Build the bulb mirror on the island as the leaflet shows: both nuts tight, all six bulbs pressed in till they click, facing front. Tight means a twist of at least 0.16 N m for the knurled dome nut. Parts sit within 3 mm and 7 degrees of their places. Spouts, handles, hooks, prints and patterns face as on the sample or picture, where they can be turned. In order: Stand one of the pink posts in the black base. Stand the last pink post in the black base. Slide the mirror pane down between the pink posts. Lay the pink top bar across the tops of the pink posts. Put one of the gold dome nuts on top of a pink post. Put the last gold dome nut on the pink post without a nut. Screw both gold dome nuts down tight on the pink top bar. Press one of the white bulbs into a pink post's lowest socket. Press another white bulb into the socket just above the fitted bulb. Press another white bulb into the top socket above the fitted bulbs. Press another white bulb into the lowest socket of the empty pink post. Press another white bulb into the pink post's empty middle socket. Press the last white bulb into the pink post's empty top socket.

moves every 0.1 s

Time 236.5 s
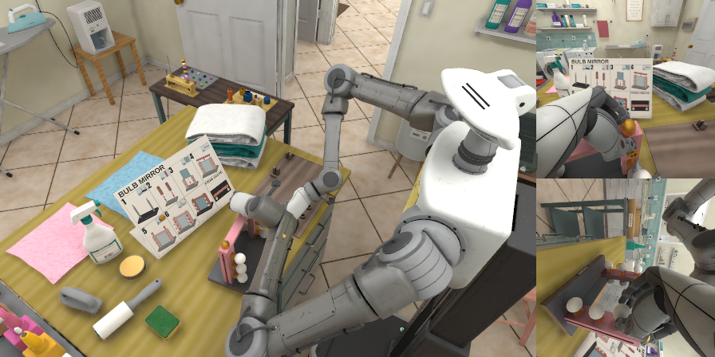C547 R499737431424557530462499407024t515529633i525569635m507570635r489546560e561657509 L481729437521584550592500462024t515470634i526430635m505430635r488453560e490704314

Rt499528490 Lt505457480
Rt499528490 Lt505457480
Rt499528490i498485495 Lt505457480
Rt499528490 Lt505457480
Rt499528490 Lt505457480
R502500500t499528490 Lt505457480
Rt499528490 Lt505457480
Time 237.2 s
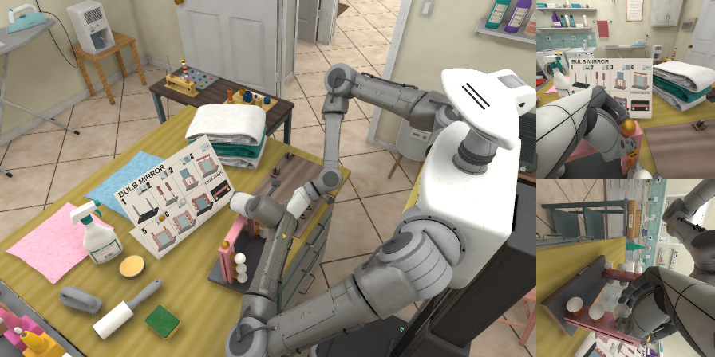C547 R500737431424557530463499407024t515529633i526569635m507570635r489546560e561657509 L481729437521584550592500462024t515470634i526430635m505430635r488453560e490704314

Rt499528490 Lt505457480
Rt499528490m499487495 Lt505457480
Rt499528490 Lt505457480
R501499500t499528490 Lt505457480
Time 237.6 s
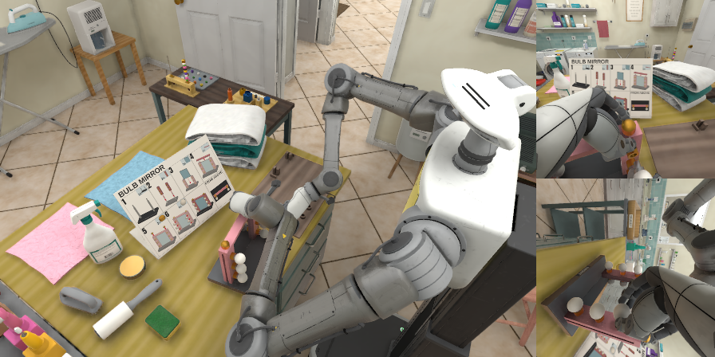C547 R500737431424557530463499407024t515529633i526569635m507570635r489546560e561657509 L481729437521584550592500462024t515470634i526430635m505430635r488453560e490704314

R498499500501501500500t499528490e496495498 Lt505457480
R495498501t498528490e495495496 Lt505457480
R494498501500501499500t498528490e497495498 Lt505457480
R495499502t498528490e499498499 Lt505457480
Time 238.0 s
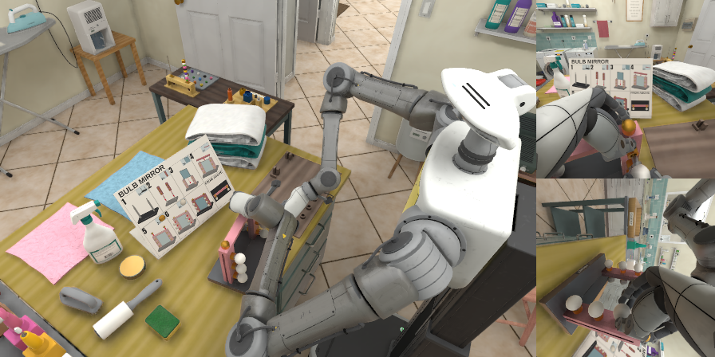C547 R498737431425558531462500408024t515529633i526569635m507570635r489546560e560655508 L481729437521584550592500462024t515470634i526430635m505430635r488453560e490704314

R496499502t498528490 Lt505457480
R497499502t498528490 Lt505457480
Rt498528490 Lt505457480
Rt498528490 Lt505457480
Rt498528490 Lt505457480
Rt498528490 Lt505457480
R500499500t498528490 Lt505457480
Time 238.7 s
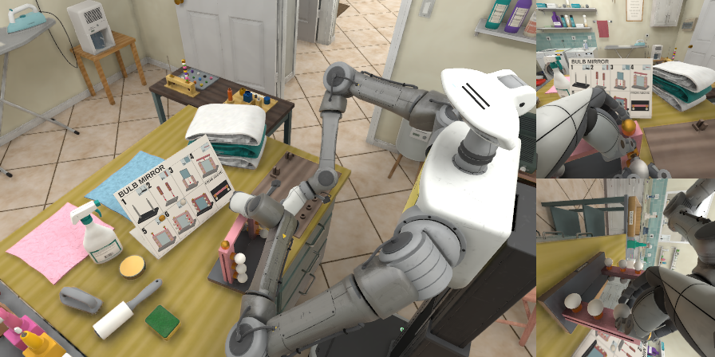C547 R496737432425558531462500408024t515529633i526569635m507570635r489546560e560655508 L481729437521584550592500462024t515470634i526430635m505430635r488453560e490704314

R498499501t498528490 Lt505457480
R495499503t498528490 L502501500t505457480
R494499504t498528490 L503501499t505457480
R493499503t498528490 L504502499t505457480
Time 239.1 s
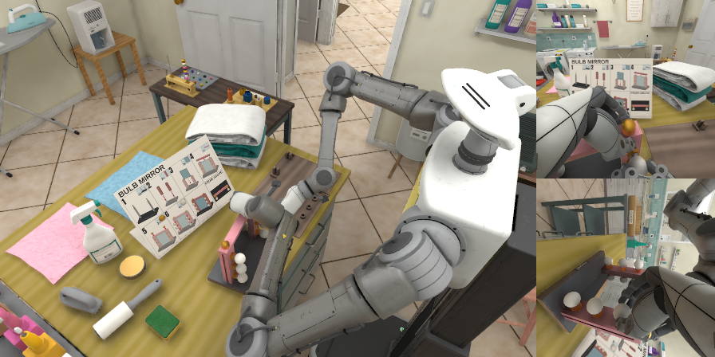C547 R495737433425558531462500407024t515529633i526569635m507570635r489546560e560654508 L481729437521584550592500462024t515469634i526430635m505430635r488453560e490704314

R489499505t498532488i497483494m499485494 L505502499t505458481
R486499506t499536485i497481493m499483492 L506503498t505459481
R483499508t505540482i496479491m499480490e498498498 L508503498t505461482i496526490m501525489
R482499509t505540483e498498498 L509503498t505461481i496526491m501525489
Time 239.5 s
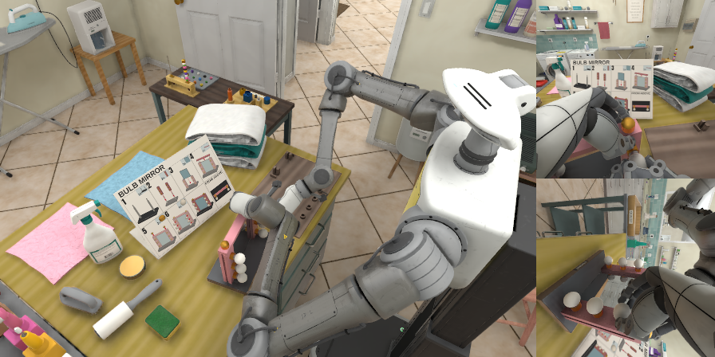C547 R493737433425559530462500407023t515529633i527568635m506569634r489546560e560654508 L481729437519584551593502462024t516465633i526425636m507425636r488453560e491704314

R482499508501501502500t505540482i496479492m499481491e499500499 Lt505462481
R483499508t505540482e498501498 Lt504464481
Rt505540482e498501498 Lt504465482
R488499506t505540483 Lt504466482
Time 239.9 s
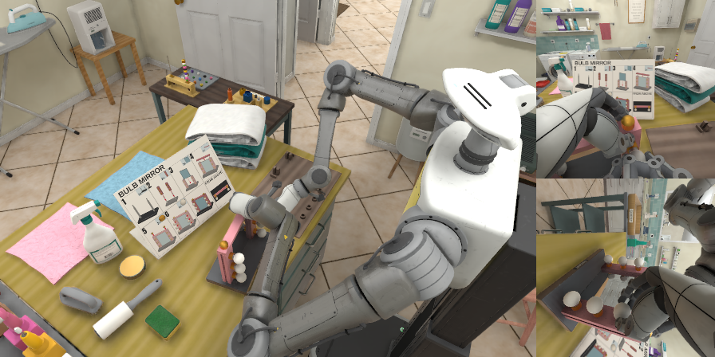C547 R492737434425559530462500407023t515529633i527568635m506568634r489546560e560653508 L481729436518584551593502463024t517461632i526421637m509421637r488453560e491705314

R494499504t505540483 L509503500t504467482
R501499501t505540483 L508503501t504467482
R507499498t505540483 L506502502t504466482
R511499496t505540482 L504502502t504465482
